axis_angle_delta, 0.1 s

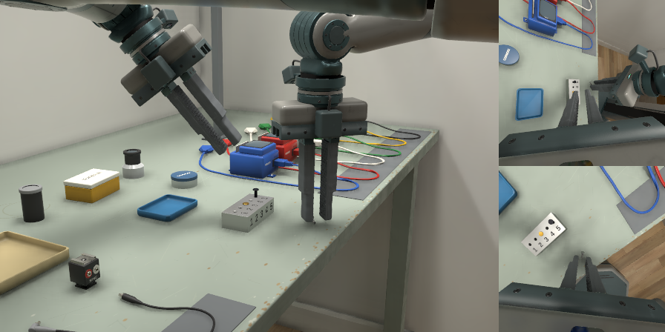R 549 147 743, 0 0 -100, -20 -98 0, 18. L 641 252 844, -25 -55 -79, -57 -58 58, 17. Camera -101 579 1041, 86 -42 -28, -44 -90 0

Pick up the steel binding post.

right position: 0.0 0.0 -0.9; rotation: 0.59 -0.79 -0.15 0.1
left position: 0.0 0.0 0.0
